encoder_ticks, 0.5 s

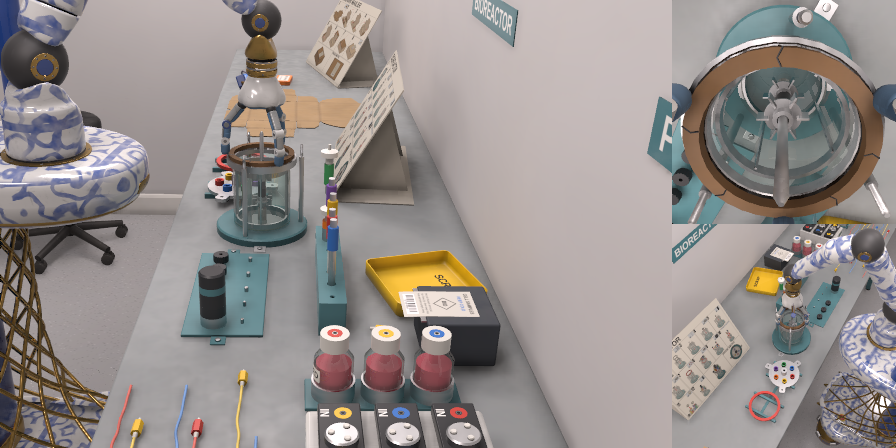R joints -42 26 -26 116 17 41 -2, 439 139 174, 0 -1 -100, 99 13 0, 125, tips 0 -72 147, 60 34 147, -62 35 147. Torso joints 578. Base. Camera 702 -1297 668, -7 91 -41, 100 9 3
1568,2345,1751,3372,2238,2518,2030,125,0,-72,147,60,34,147,-62,35,147,578,0,0,2048

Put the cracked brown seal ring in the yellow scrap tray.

1566,2339,1748,3370,2233,2526,2034,110,0,-65,148,51,29,149,-52,30,149,578,0,0,2048
